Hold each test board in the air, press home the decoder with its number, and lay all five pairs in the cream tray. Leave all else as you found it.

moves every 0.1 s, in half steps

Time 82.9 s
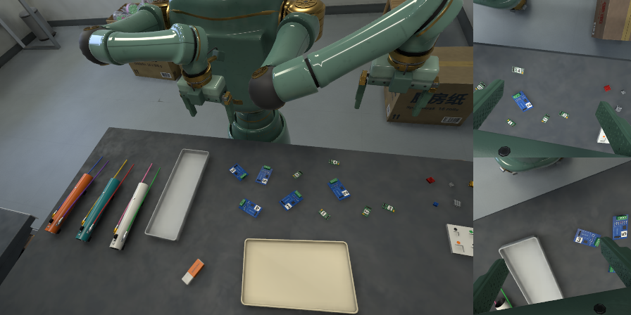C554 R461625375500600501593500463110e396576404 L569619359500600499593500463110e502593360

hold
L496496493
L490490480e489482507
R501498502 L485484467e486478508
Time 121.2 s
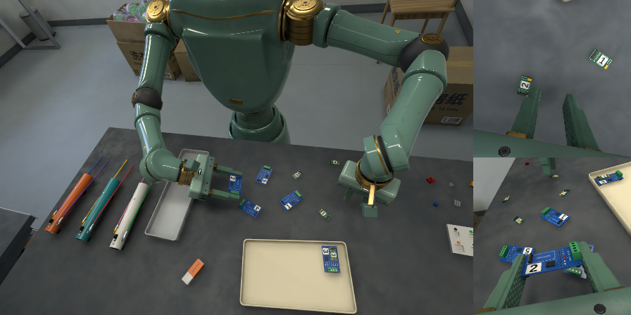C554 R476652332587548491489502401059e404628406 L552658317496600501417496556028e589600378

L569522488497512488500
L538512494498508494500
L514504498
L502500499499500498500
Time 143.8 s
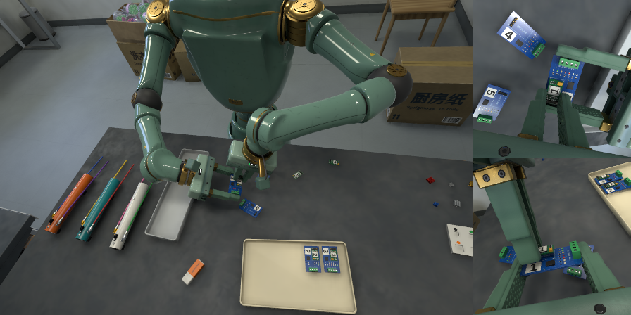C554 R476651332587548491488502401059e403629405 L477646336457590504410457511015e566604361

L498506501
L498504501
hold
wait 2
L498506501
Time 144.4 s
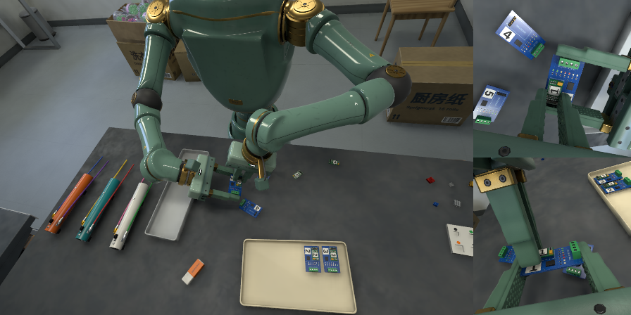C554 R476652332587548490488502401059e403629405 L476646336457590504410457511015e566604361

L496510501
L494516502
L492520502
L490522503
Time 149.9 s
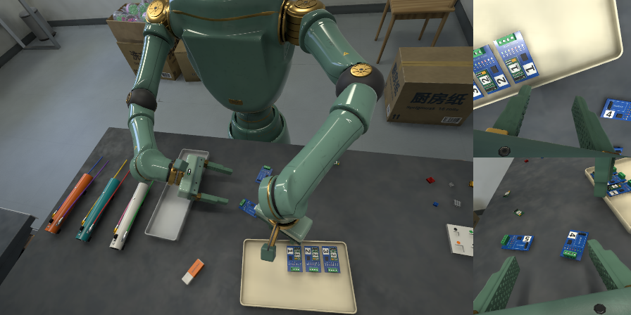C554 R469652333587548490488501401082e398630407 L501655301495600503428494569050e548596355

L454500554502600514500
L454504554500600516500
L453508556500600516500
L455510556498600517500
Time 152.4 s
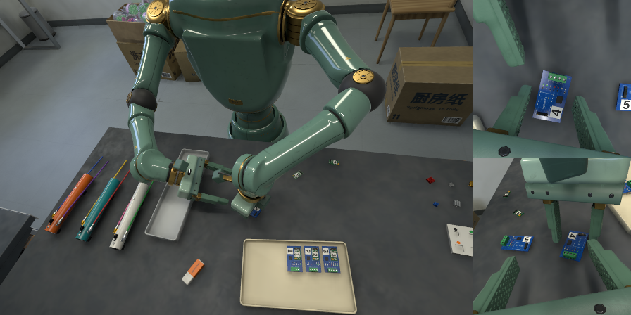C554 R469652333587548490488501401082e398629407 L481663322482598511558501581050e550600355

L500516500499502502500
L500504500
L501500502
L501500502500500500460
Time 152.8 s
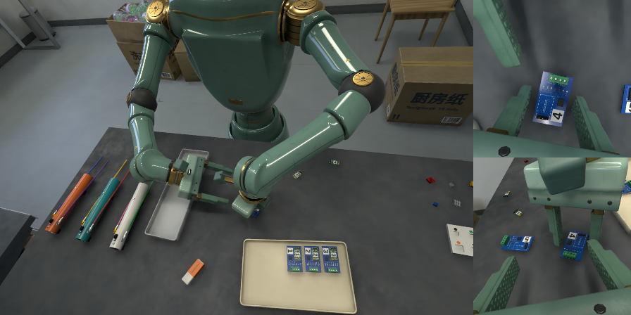C554 R469652333587548490488501401082e398629407 L481665322481598511559502581049e550601356

L501500502500500500460
L500500500500500500465
hold
hold
hold
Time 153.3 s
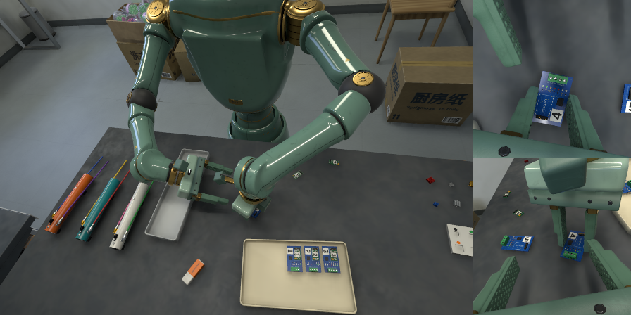C554 R469652333587548490488501401082e398629407 L481665322481598511559502581034e550601356

L501484502
L501468502500498500500
L499458502500490500500
L499458502500478500500
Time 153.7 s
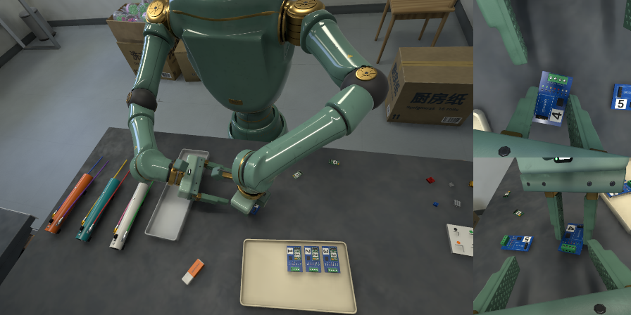C554 R469652333587548490488501401082e398629407 L481658322481598510554502584034e551599356

L498464507502454501500
L495470512507430502500
L491470515510414506500
L491468515512404507500
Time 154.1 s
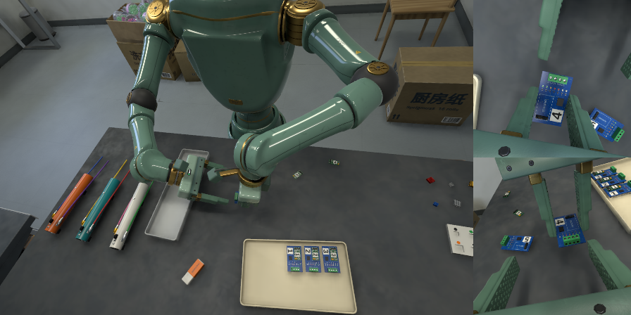C554 R469652333587548490488502401082e398629407 L480652325474596503503497600034e556598357

L491468515515400510500
L491468515516400512500
L494468516519402516500
R502498501 L494468516521402517500e526504512
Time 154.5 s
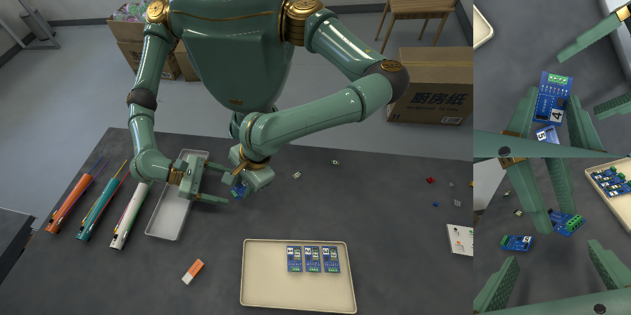C554 R469652333587548490488502401082e398629407 L478645328464593493437481575034e562599359

R516500500502500499500 L492476517526404520500e526506512
R529500501 L491484515527408522500
R535502499501500498500 L491500513522424519500
R531500498 L489510511518442514500
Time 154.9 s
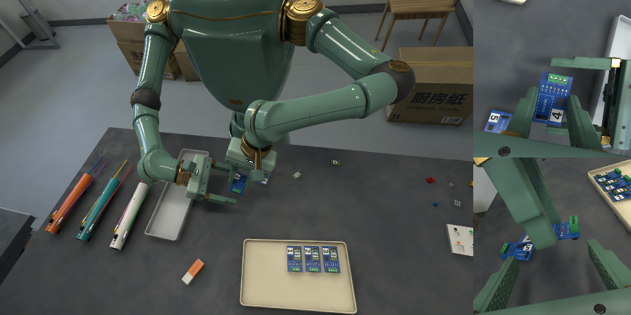C554 R475652333588547491488503401082e402629406 L476643330457589485411460522034e567602362

R518500499 L486520508511466510500
R506498500500500500500 L487524506505486505500
L491518505501496502500
R500498500 L497508503
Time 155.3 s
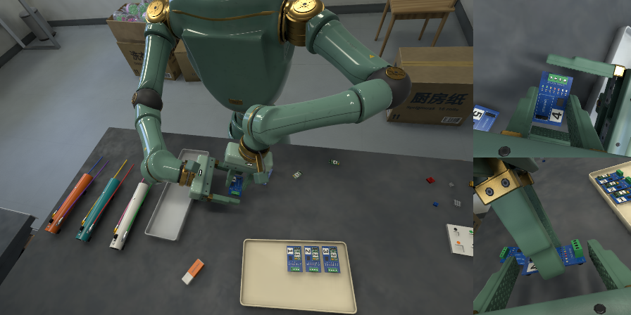C554 R477652333588547491488503401082e404629406 L474647331455588484410457510034e566605362

hold
L500500500
hold
hold
R500498500498500501500
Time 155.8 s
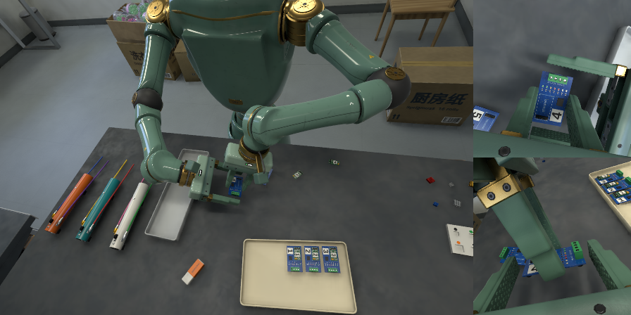C554 R477652332588547491488503401082e404629406 L474647331455588484410457510034e566606362

R502498499499498502460
R502498499499498502460
R500500500498500501460
R501500502500500500490
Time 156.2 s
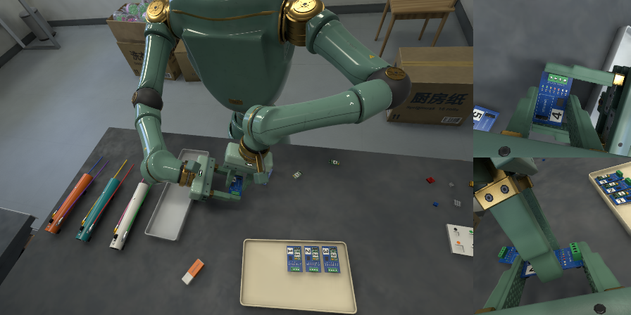C554 R477652332588547491489502401059e404628405 L474647331455588484410457510034e566606362

R501498502500500500490 L500498500500500500512
R501498502500500500490 L500498500
hold
hold
hold
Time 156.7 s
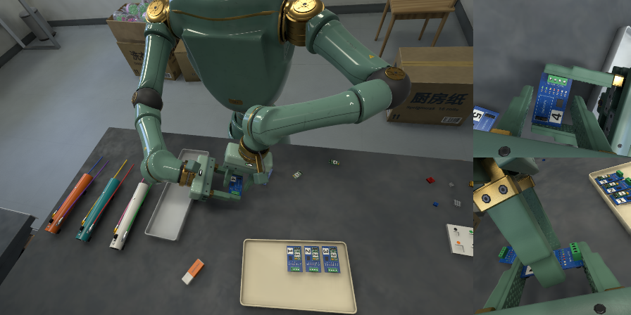C554 R477652332588547491489502401059e404628405 L474647331455588484410457510046e566606362

hold
L507484502502498499500
L519472501502496499482
L539470508507488496500
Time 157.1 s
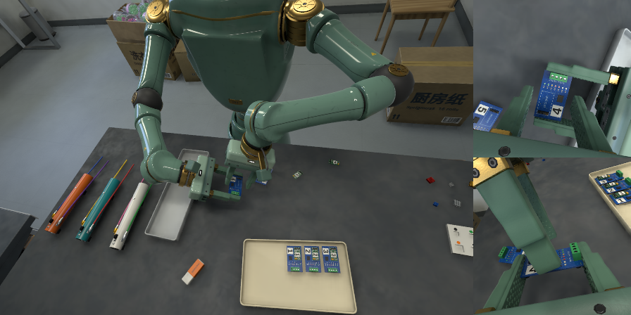C554 R477652332588547491489502401059e404628405 L477644331456588484410457507031e567604362

L562476516512476491500
L590488526519458485500
L613504536525444479500
L627520543527434476500
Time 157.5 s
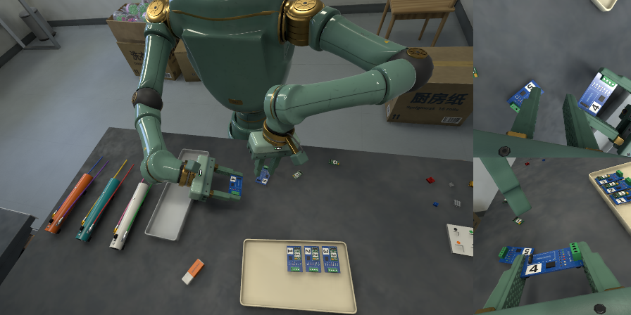C554 R477652332588547491489502401059e404628405 L497643338471595486410469471028e578601368

L632532544524432475500
L634540545520430474500
L634546545515428471500
L632548544511428470500
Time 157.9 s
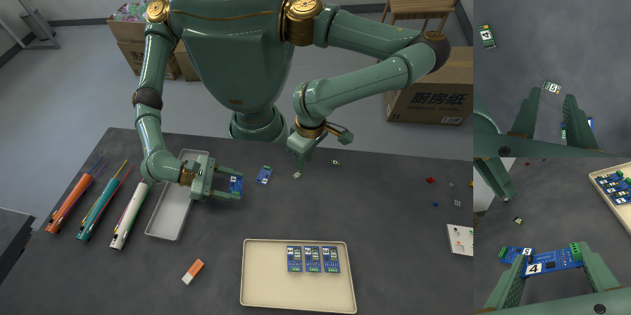C554 R477652332588547491489502401059e404628405 L525652347495599491434490426028e591600380

L625546543507432473500
L602536535504446476500
L576528527501460481500
L541516516501478489500
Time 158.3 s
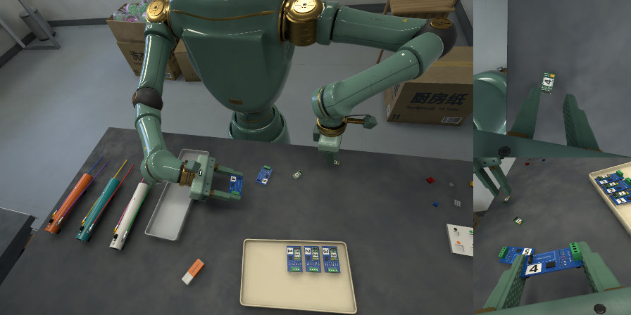C554 R477652332588547491489502401059e404628405 L544660354512599495463499407028e599600391

L516506506501490496500
hold
L501500502499500498500
hold
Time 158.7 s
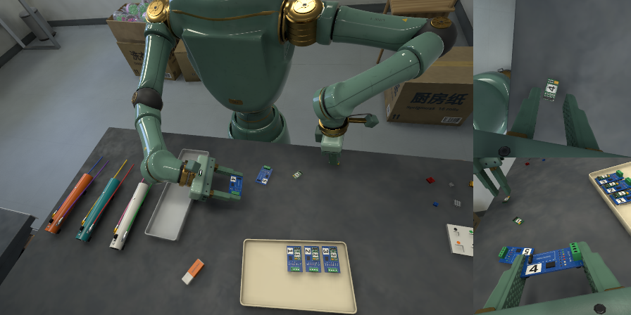C554 R477652332588547491489502401059e404628405 L545660354513599495465500406028e600600392

hold
L500508500
L501518502498502501500
L501526504498504501500
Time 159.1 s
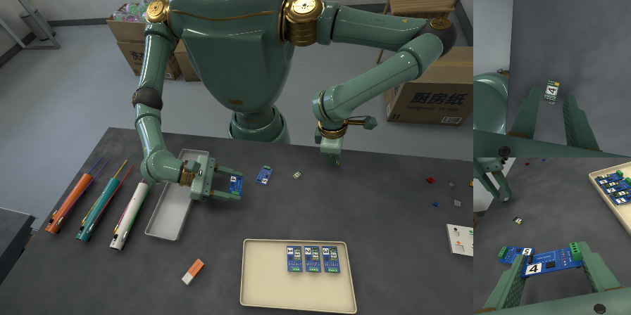C554 R477652332588547491489502401059e404628405 L545663355513599494464499407028e600600392

L499526504498504501500
L499516502
L500506500
hold
hold
